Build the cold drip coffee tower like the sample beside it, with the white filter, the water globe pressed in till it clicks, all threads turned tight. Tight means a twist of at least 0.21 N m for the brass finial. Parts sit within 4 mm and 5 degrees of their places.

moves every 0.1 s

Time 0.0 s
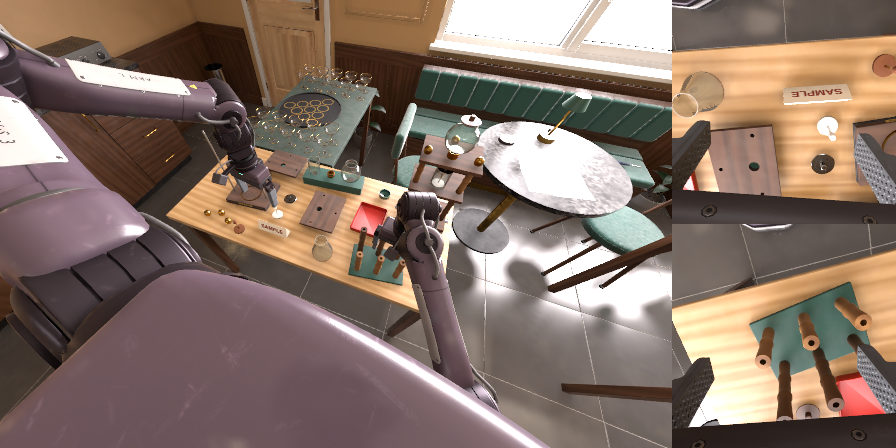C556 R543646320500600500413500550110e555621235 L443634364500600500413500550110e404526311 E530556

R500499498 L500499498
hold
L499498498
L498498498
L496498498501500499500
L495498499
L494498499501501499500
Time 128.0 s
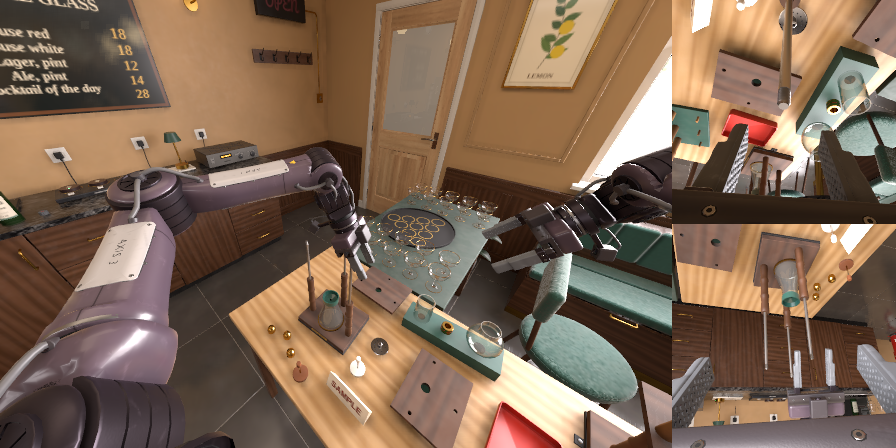C533 R585581348433571524467500406110e603532252 L522608356539590479547500588054e432542328 E530533

L524537477506535507500e558493511
L522538475507535506500
L521538475508534505500
L521538475508533504500
L520539477509533503500
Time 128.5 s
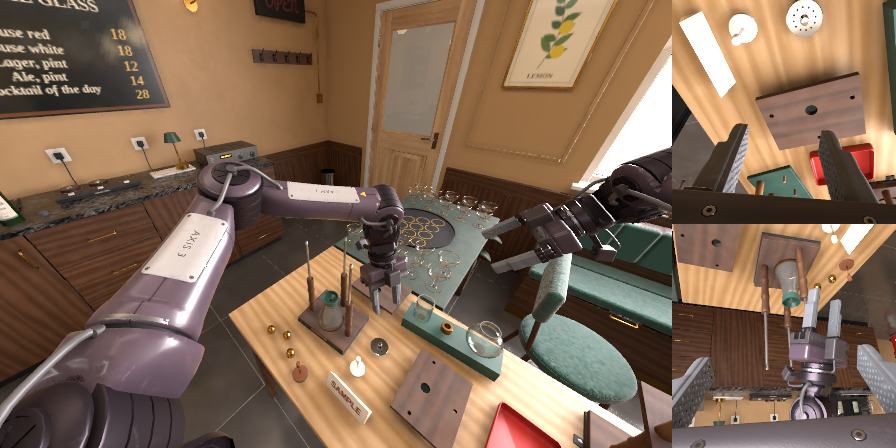C533 R585582348434571524467500406110e603532253 L535630343511596474592500540054e460541331 E530533

L520540478509534502500
L521540479509534501500
L522539481509534499500e544509488
L522538481509534498500
L520535482509531497500
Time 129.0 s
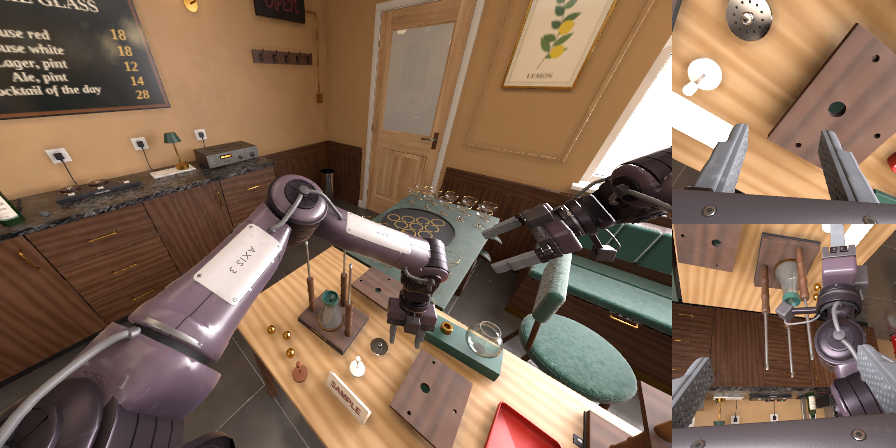C533 R585582348434571524467500406110e603532253 L548653333497599489597500474054e484546326 E530533

L518531484507527497500
L515527486505523497500e522518490
L512523489504518497500e514519494
L508520492503513497500e509518496
L504516495502508498500e505517499
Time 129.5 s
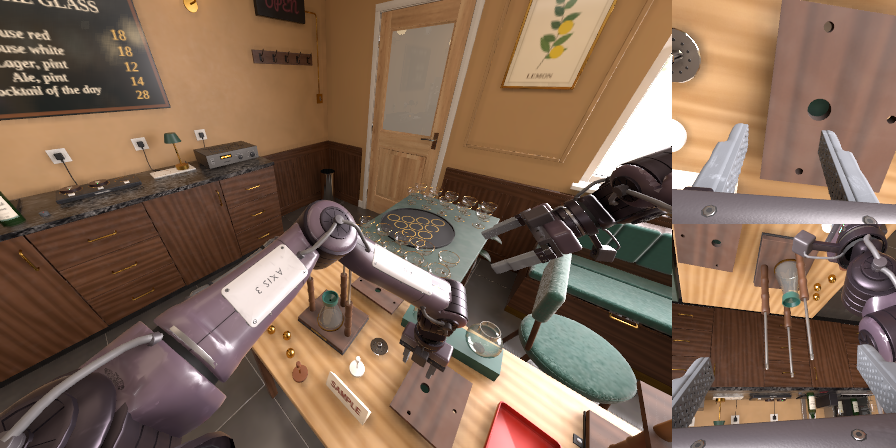C533 R585582348433571524467500406110e603532253 L556668326499600499578500438054e494555322 E530533

L502511498501504499500e503517500
L500506499
L499502499
hold
hold
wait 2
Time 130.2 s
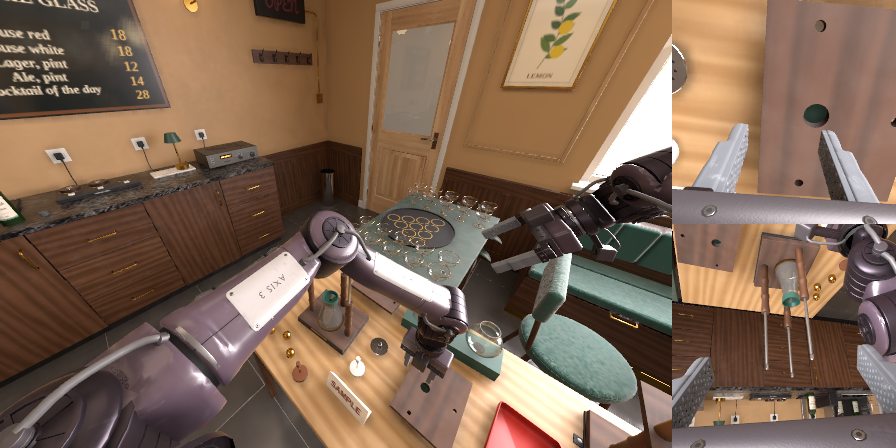C533 R585582348433571524467500406110e603532253 L557671325500600500576500435054e495559322 E530533

R497500498 L497500500
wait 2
L499499499
hold
L499500499
L499505500
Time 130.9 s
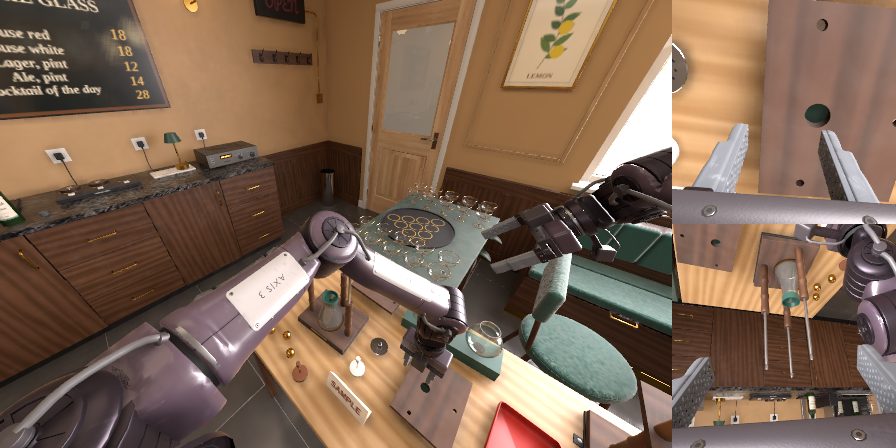C533 R585582348433571524467500406110e603532253 L557672326500600500576500435054e495559322 E530533

L500511500
L500519500
L500523500
L499522500e503524495
L499517499e501522496
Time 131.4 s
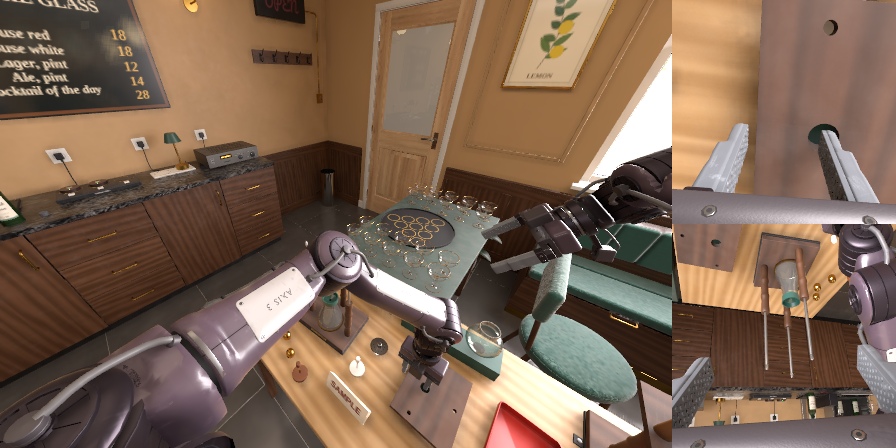C533 R585582348433571524467500406110e603532253 L557683326500600500576500435054e497567320 E530533

L498513499
L499508499
L499504499
hold
hold
L499499500500500500460
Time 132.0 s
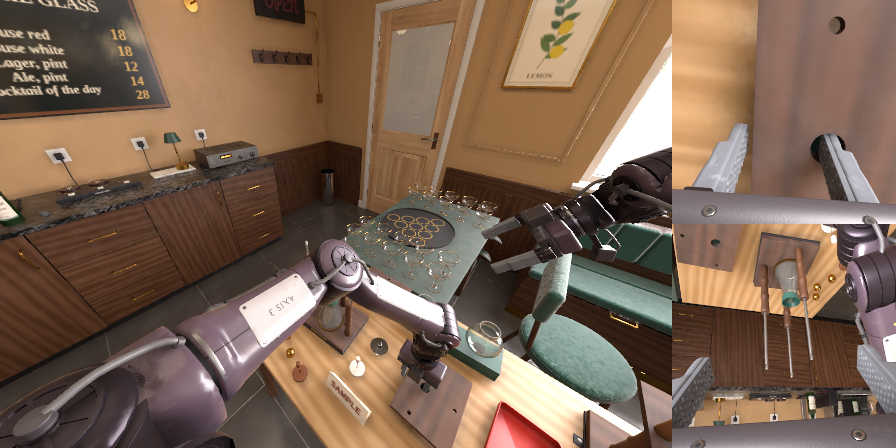C533 R585582348433571524467500406110e603532253 L557686326500600500576500435054e497571319 E530533

L499499500500500500460
L498499499500500500460
hold
hold
L499499500500500499460
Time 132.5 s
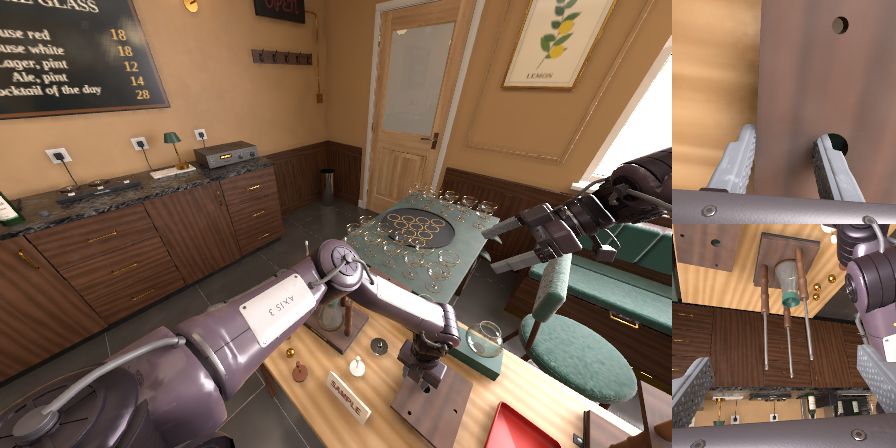C533 R585582348433571524467500406110e603532253 L557686326500600500576500435041e497571319 E530533

L499499500500500499490
L499499500500500500490
L499499500501500500490
hold
L499499499
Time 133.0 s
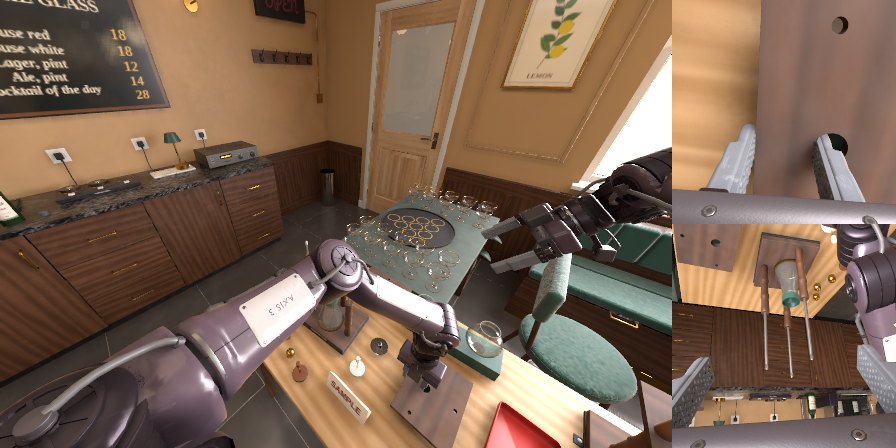C533 R585582348433571524467500406110e603532253 L557686326500600500576500435041e497571319 E530533

hold
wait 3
L499493499
L499485499
L497475502500498500500
L494466505499496500500
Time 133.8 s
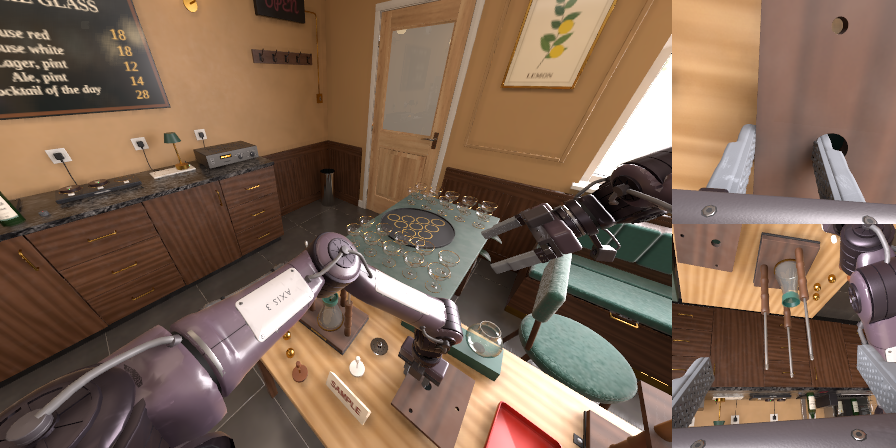C533 R585582348433571524467500406110e603532253 L557680326500600501577501436041e495567321 E530533

R497499498 L490458509499491499500
L487454513500487499500
L484452516500485500500
L483452518499483500500e478474509
L483452518499483500500
